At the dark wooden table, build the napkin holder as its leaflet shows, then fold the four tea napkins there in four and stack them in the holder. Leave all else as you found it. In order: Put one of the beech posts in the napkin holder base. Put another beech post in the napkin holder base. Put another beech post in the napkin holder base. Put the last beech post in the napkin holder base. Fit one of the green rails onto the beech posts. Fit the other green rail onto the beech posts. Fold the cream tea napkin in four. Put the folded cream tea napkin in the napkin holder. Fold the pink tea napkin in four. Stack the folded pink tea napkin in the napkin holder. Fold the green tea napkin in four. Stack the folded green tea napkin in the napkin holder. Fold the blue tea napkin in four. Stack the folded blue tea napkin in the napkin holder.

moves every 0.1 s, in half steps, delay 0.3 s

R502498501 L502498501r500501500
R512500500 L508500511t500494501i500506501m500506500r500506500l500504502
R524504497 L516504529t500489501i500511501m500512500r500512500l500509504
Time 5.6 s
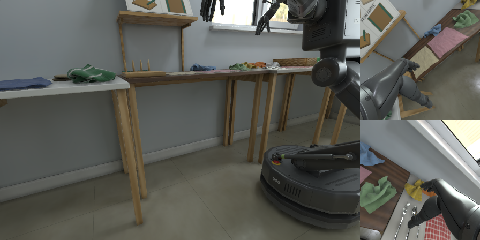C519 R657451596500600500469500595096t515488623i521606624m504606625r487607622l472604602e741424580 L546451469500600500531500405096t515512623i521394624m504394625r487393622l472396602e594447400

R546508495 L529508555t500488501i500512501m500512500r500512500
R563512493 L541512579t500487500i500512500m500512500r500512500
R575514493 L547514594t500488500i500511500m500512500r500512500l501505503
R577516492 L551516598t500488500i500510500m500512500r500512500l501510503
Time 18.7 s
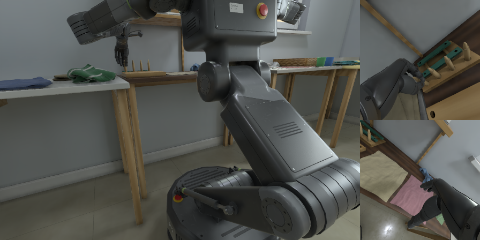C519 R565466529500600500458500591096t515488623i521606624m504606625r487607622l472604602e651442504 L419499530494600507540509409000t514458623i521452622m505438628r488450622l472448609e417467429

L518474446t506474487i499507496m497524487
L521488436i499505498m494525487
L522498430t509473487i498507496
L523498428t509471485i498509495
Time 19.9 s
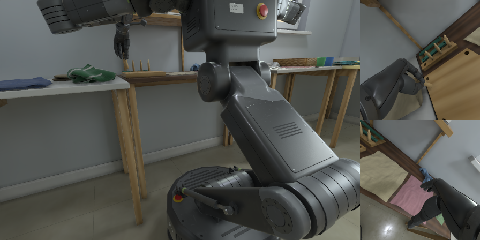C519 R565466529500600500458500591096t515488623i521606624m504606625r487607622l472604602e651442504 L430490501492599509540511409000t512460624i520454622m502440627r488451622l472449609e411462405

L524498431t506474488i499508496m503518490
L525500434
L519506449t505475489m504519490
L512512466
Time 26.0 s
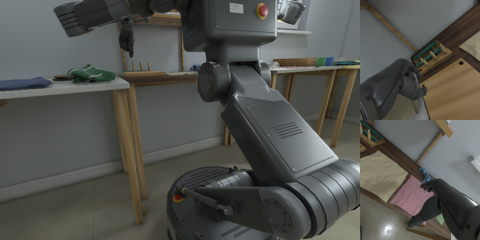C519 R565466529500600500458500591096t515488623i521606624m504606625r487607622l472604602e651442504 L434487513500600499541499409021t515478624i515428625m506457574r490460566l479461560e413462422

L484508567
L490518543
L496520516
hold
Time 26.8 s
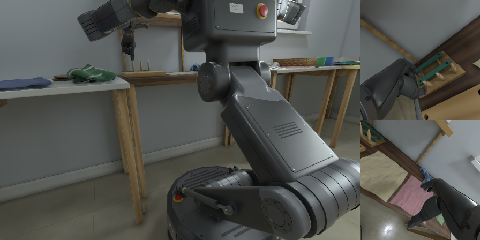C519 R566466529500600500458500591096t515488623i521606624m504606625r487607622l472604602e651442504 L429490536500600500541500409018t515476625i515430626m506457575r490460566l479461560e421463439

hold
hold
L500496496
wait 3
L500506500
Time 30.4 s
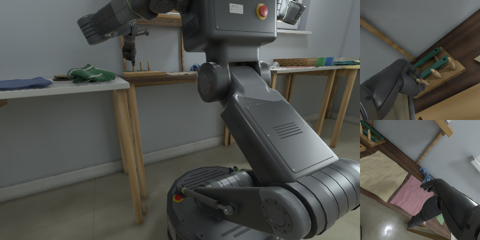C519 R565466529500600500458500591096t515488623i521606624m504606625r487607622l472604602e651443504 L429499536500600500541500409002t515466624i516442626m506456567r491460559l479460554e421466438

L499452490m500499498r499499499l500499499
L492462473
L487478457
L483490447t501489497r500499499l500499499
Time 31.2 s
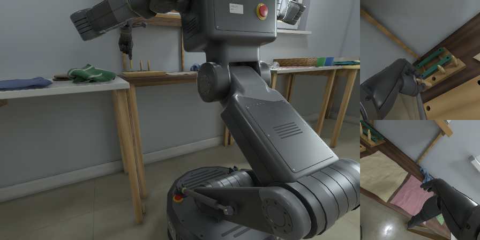C519 R565466529500600500458500591096t515488623i521606624m504606625r487607622l472604602e651443504 L427490528500600500541500409003t515466624i516442626m506455563r490458556l478458551e418463433

L484498446
L484500446
L488506455e488492455
L493516471
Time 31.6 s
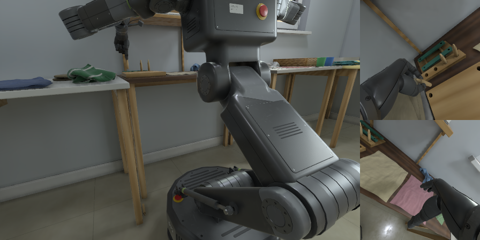C519 R565466529500600500458500591096t515488623i521606624m504606625r487607622l472604602e651443504 L424490518500600500541500409003t515466624i516442626m506455563r490458556l478458551e414463424

L498518487
hold
hold
hold
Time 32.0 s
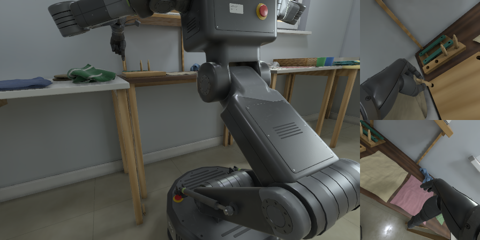C519 R565466529500600500458500591096t515488623i521606624m504606625r487607622l472604602e651443504 L422492511500600500541500409003t515466624i516442626m506455563r490458556l478458551e412462415

hold
L501498498
L503502499
L503504499
L503506499
L501506498
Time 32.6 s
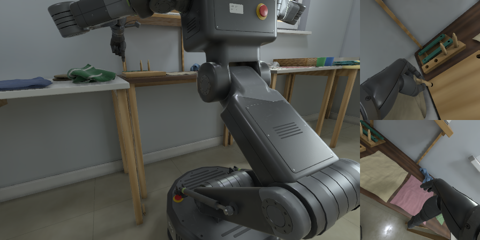C519 R565466529500600500458500591096t515488623i521606624m504606625r487607622l472604602e651443504 L422493511500600500541500409003t515466624i516442626m506455563r490458556l478458551e412463414

L501506498
L501506498
L501506498
L501506498
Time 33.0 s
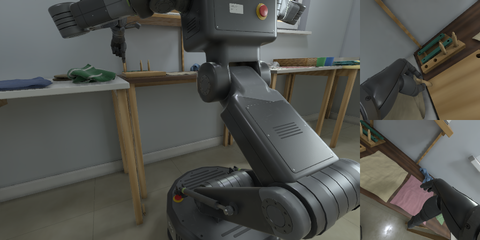C519 R565466529500600500458500591096t515488623i521606624m504606625r487607622l472604602e651443504 L422495511500600500541500409003t515466624i516442626m506455563r490458556l478458551e412463414

L501506498
L501498498
hold
hold
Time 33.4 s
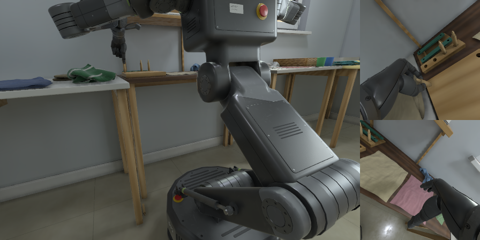C519 R565466529500600500458500591096t515488623i521606624m504606625r487607622l472604602e651443504 L423496511500600500541500409003t515466624i516442625m506455563r490458556l478458551e412464414

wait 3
Lt501486496i502512496r500499500
Lt503478492i504520492m500500501r500500501l500500501
L501502498t503472488i505526487
L500504500i503527486m501500500
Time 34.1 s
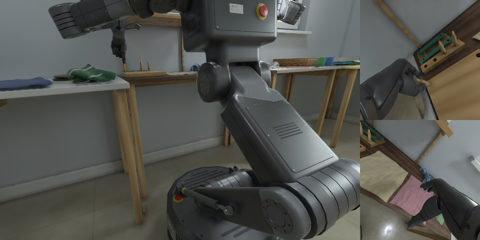C519 R565466529500600500458500591096t515488623i521606624m504606625r487607622l472604602e651443504 L423496511500600500541500409003t515466624i516442625m506455563r490458556l478458551e412464414

Lt503473488i501528486m500500499r500499499l501500500
L499504497t506473489
L499506497t507473488l500500499
L499508497
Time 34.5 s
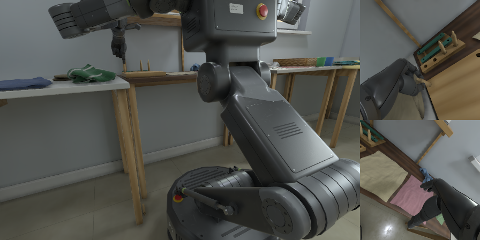C519 R565466529500600500458500591096t515488623i521606624m504606625r487607622l472604602e651443504 L423496511500600500541500409001t514464624i518442625m506455564r490458557l478458552e412464414

L499508497
L499510497
L499510497
L499512497
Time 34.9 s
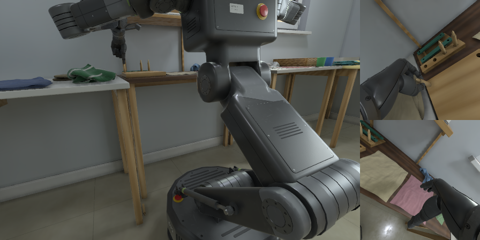C519 R566466529500600500458500591096t515488623i521606624m504606625r487607622l472604602e651443504 L422496511500600500541500409001t514464624i517442625m506455563r490457556l478458551e412464414

hold
L500514496
L500514496
L499516497
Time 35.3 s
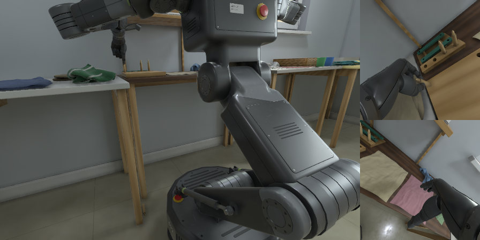C519 R566466529500600500458500591096t515488623i521606624m504606625r487607622l472604602e651443504 L422496512500600501541501409001t514464624i517442625m506455563r490457556l478458551e412464414

L499516497
L499516497t508473488i505527487
L499518497
L497518496
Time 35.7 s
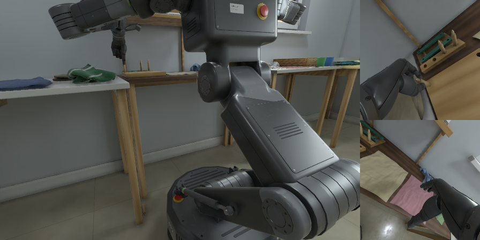C519 R566466529500600500458500591096t515488623i521606624m504606625r487607622l472604602e651443504 L422497511500600501541501409001t514464624i517442625m506455563r490457556l478458551e412465414

L497518496
L498518495
L500520496
L500520496
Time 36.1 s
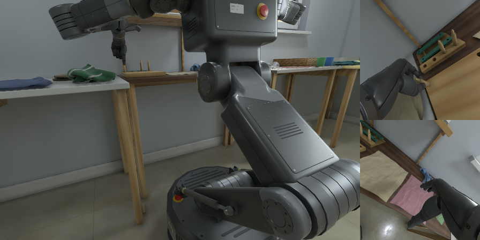C519 R566466529500600500458500591096t515488623i521606624m504606625r487607622l472604602e651443504 L422498512500600501541501409001t516464624i516442625m506455563r490457556l478458551e412465414

hold
L499518497t503473488
hold
hold
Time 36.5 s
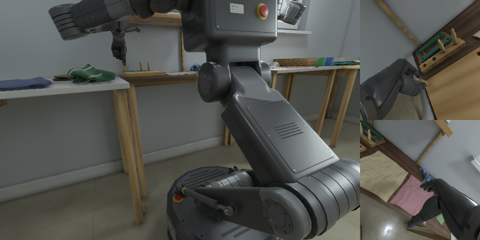C519 R566466529500600500458500591096t515488623i521606624m504606625r487607622l472604602e651443504 L422499511500600501541501409001t518464624i516443625m506455563r490457556l478458551e412465413

hold
Lt503466483i507533482
L500516496t503464482i508535480
L500518496t503464481
L500520496i508536479
L497520496
